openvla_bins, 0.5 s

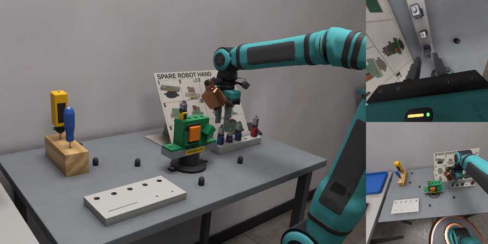R 143 -3 1282, -7 96 28, 63 26 -74, 32. Camera 474, 7 -96 -29

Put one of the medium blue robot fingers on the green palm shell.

127 141 132 128 128 128 74
